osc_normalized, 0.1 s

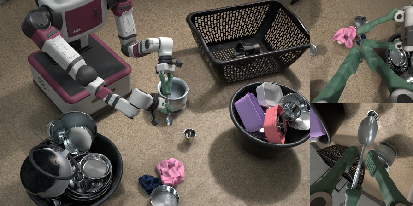R 567 97 311, 11 66 -74, -77 -42 -49, 17. L 513 139 354, 65 -45 -61, 5 -78 63, 1. Camera 1392 -716 1662, -49 44 -75, 64 77 3

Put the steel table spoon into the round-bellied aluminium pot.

[0.000, 0.000, 0.000, 0.000, 0.000, 0.000, 0.60, 0.000, 0.000, 0.000, 0.000, 0.000, 0.000, 1.00]
